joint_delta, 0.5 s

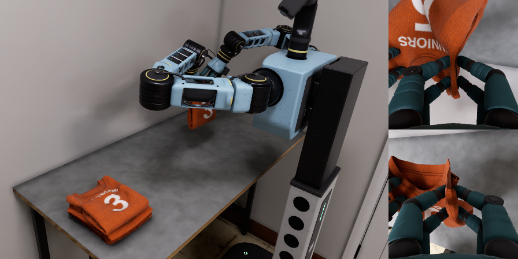R joints 103 47 -94 127 -98 66 -10, 438 -47 271, 36 34 -87, 13 -94 -31, 0, tips 19 -10 129, 19 6 128, -19 8 128, -19 -9 129. L joints 91 52 -82 128 -100 72 164, 440 74 270, 35 -34 -87, 13 94 -31, 2, tips 18 11 129, 19 -8 129, -19 -8 128, -19 11 130. Torso joints 728. Base. Camera -323 1072 747, 51 -73 -45, -79 -61 8

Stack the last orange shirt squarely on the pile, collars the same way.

R501495500500499502504500t499523487i500468477m500467476r500534475 L500506501503502499498498t500477486i500533474m500533474r500463473 B495528500
